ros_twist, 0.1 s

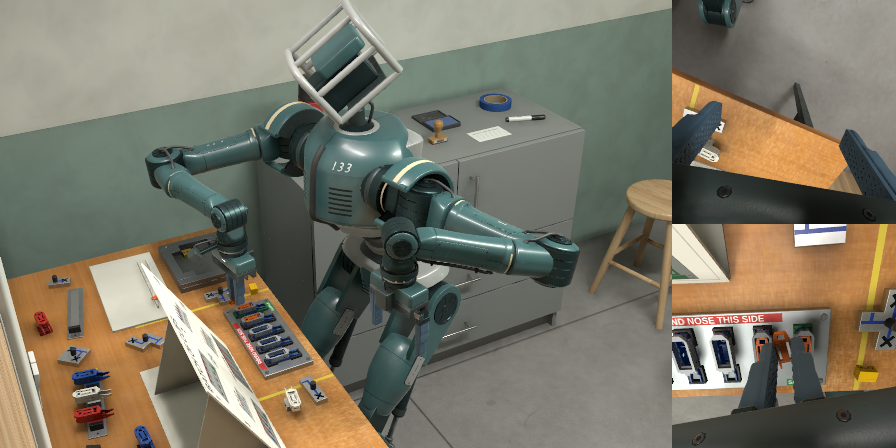R 357 -30 882, 0 -1 -100, -3 -100 1, 14. L 255 390 977, 0 0 -100, 0 100 0, 110. Base. Camera 1107 1306 1942, -53 -68 -50, -78 62 -2

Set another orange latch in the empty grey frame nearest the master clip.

right_twist: {linear: {x: -0.016, y: 0.197, z: -0.042}, angular: {x: 0.00, y: 0.02, z: -0.38}}
right_gripper: {position: 0.012}
left_twist: {linear: {x: 0.000, y: 0.000, z: 0.000}, angular: {x: 0.00, y: 0.00, z: 0.00}}
left_gripper: {position: 0.110}
cmd_vel: {linear: {x: 0.000, y: 0.000}, angular: {z: 0.00}}
